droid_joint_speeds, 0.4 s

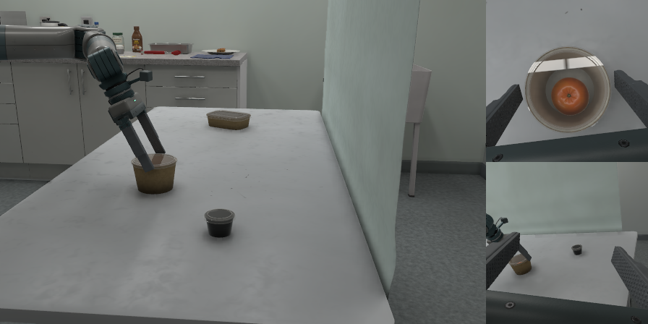R joints 34 13 -5 136 -113 78 17, 546 -30 331, 46 89 -7, 82 -45 -36, 128. L joints 73 87 -79 118 -118 77 74, 515 589 83, 33 26 -91, 62 -78 0, 128. Torso joints 598. Camera 1455 -160 435, -62 73 -29, 76 65 1

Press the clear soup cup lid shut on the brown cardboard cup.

[0.00, 0.00, 0.00, 0.00, 0.00, 0.00, 0.00, 0.00, 0.03, 0.00, 0.03, -0.01, 0.04, 0.04, -0.04, 0.00, 0.000]
